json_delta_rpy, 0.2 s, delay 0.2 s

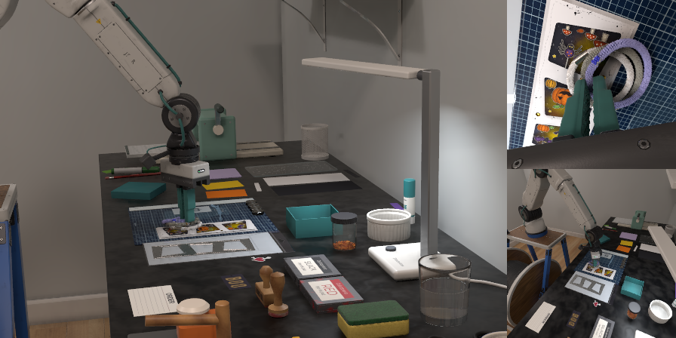R 115 -630 32, 0 0 -100, 85 53 0, 6. Camera -1642 -454 519, 96 -18 -22, -19 -98 -3

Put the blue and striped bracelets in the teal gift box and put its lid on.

{"arm": {"position": {"x": 2.4, "y": 1.6, "z": 18.3}, "grip": 0.00}}
